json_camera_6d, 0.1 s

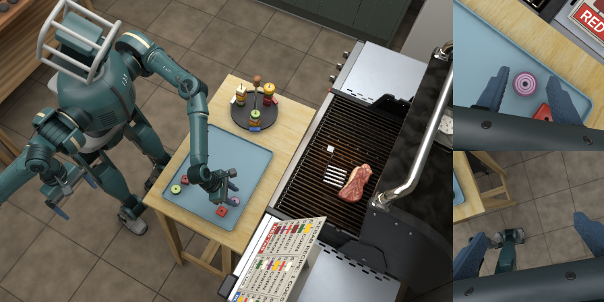R -443 148 1257, 24 61 75, -56 72 -41, 110. L 29 165 1509, 58 43 70, -6 87 -49, 49. Base. Camera 1453, 0 -49 -87
{"right": {"position": [-0.443, 0.148, 1.257], "rotation": [0.796, 0.317, -0.517, -0.555, 0.722, -0.412], "gripper": 0.110}, "left": {"position": [0.029, 0.165, 1.509], "rotation": [0.815, -0.241, -0.527, -0.057, 0.872, -0.486], "gripper": 0.049}, "base": [0.000, 0.000, 0.000]}

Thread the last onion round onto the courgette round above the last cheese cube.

{"right": {"position": [-0.443, 0.148, 1.257], "rotation": [0.796, 0.317, -0.517, -0.555, 0.723, -0.412], "gripper": 0.110}, "left": {"position": [0.029, 0.168, 1.514], "rotation": [0.815, -0.241, -0.527, -0.057, 0.872, -0.486], "gripper": 0.049}, "base": [0.000, 0.000, 0.000]}
